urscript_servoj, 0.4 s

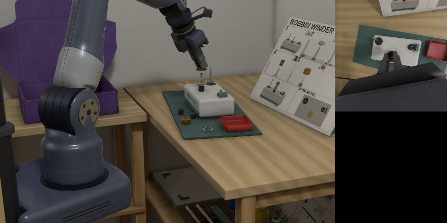R joints -16 27 83 -13 44 -151, 595 119 955, 48 -3 -88, -8 -100 -1, 14. Torso joints 400. Base. Camera -562 -1095 1337, 61 73 -30, 76 -65 -2
servoj([-0.2831, 0.4725, 1.4409, -0.2354, 0.7680, -2.6411])
rq_move(223)
set_torso([0.400])
set_base([0.000, 0.000, 0.0000])

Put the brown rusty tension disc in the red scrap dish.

servoj([-0.2497, 0.3726, 1.5435, -0.2158, 0.7585, -2.6842])
rq_move(255)
